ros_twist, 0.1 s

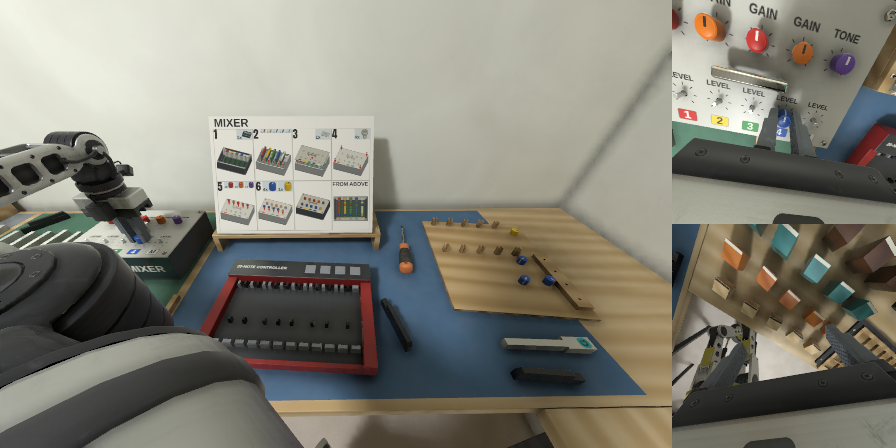R 293 -407 247, 0 0 -100, 0 -100 0, 110. L 116 677 104, 0 0 -100, 64 -76 0, 18. Base. Head 40 37. Camera 106 56 452, 61 51 -61, 64 -77 0

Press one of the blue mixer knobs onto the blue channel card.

right_twist: {linear: {x: 0.000, y: 0.000, z: 0.000}, angular: {x: 0.00, y: 0.00, z: 0.00}}
right_gripper: {position: 0.110}
left_twist: {linear: {x: 0.000, y: 0.000, z: 0.000}, angular: {x: 0.00, y: 0.00, z: 0.00}}
left_gripper: {position: 0.033}
cmd_vel: {linear: {x: 0.000, y: 0.000}, angular: {z: 0.00}}
head: {pan: 0.00, tilt: 0.00}
